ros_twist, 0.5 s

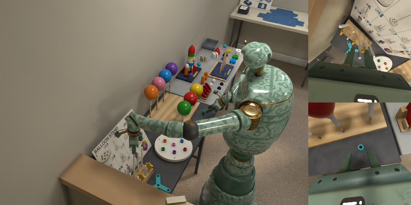R 282 -321 69, 63 -7 -77, -14 -99 -3, 43. L 580 415 274, -1 0 -100, 37 -93 0, 28. Base. Camera 161 1460 1497, 23 -75 -62, -95 -32 4

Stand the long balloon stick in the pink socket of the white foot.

right_twist: {linear: {x: 0.000, y: 0.000, z: 0.000}, angular: {x: 0.00, y: 0.00, z: 0.00}}
right_gripper: {position: 0.043}
left_twist: {linear: {x: 0.000, y: -0.001, z: 0.000}, angular: {x: -0.01, y: -0.01, z: 0.00}}
left_gripper: {position: 0.000}
cmd_vel: {linear: {x: 0.000, y: 0.000}, angular: {z: 0.000}}
